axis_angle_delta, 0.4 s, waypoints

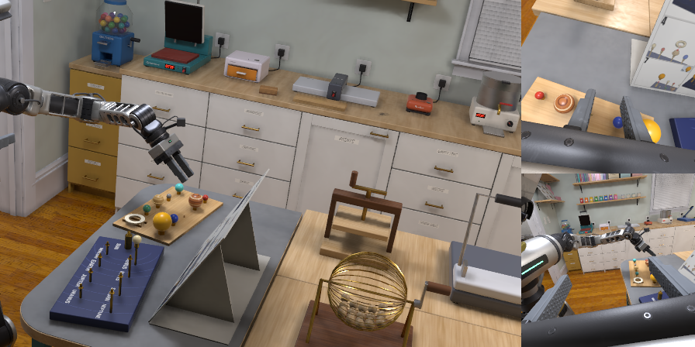R 372 -97 1257, -26 96 -7, 95 27 13, 110. L 492 482 1034, 69 19 -70, 27 -96 1, 37. Camera 1536 -969 1826, -45 81 -39, 84 53 13

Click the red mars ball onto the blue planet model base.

right position: 0.0 0.0 0.0
left position: -3.6 13.6 -7.2; rotation: 0.05 0.05 1.00 7.6
